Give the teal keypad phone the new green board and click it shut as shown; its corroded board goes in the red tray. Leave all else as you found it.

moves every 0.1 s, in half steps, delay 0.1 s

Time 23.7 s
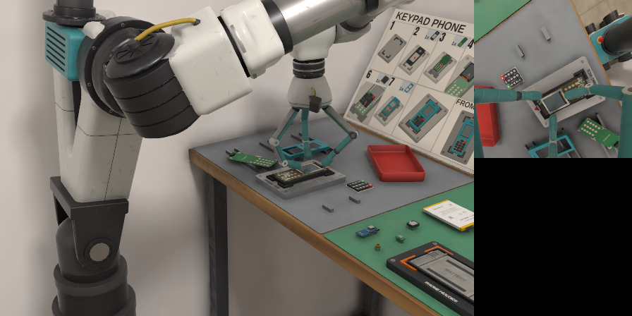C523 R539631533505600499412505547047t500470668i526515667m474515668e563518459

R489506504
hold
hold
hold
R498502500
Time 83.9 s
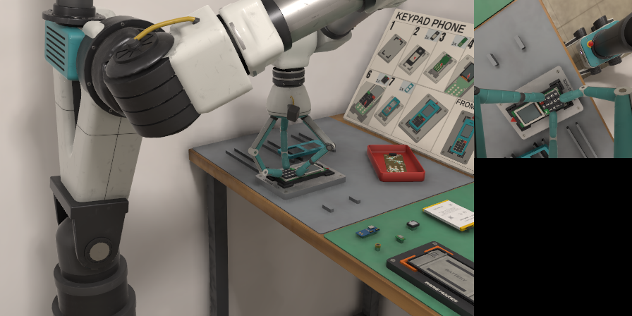C523 R528633528501600497412503547032t500477666i518510667m480512667e562517462

Rt500497501i503502500m497501500
Ri505503500
Rt500498500
Rt500499500i503501500
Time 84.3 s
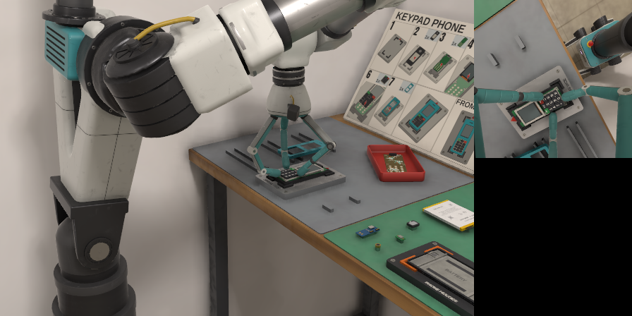C523 R528633528501600497412502547039t500474667i522513667m477513667e562517462

Ri501500501m499500501
R498490500
R498480500
R498466500
R496454501
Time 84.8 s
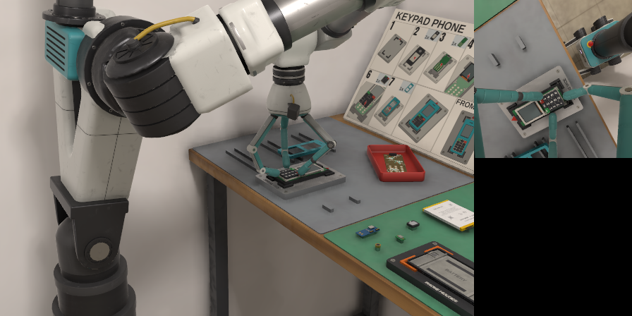C523 R528632528501600497412503547041t500473667i524513668m476513668e562517461

R498448501
R498448501
R498458500
R498468500
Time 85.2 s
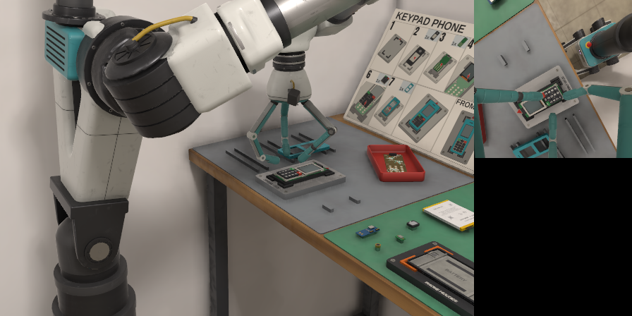C523 R528625528501600497412502547041t500473667i524513668m476513668e561513458

hold
hold
hold
hold
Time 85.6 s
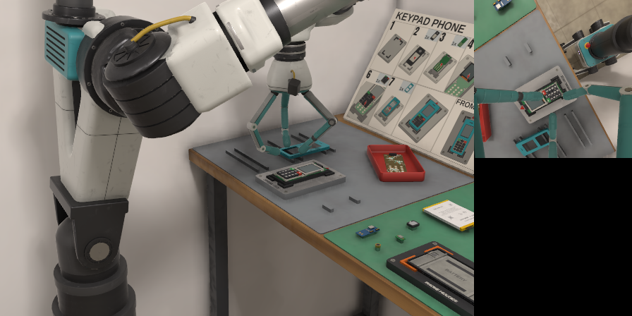C523 R528621528501600497412502547041t500473667i524513668m476513668e561512457

Rt500499501m500501500
Rt500491510i507504509m493504509
Rt500470525i525515525m475514525
Rt500448529i545526530m455526530
Rt500450519i548528519m452528519
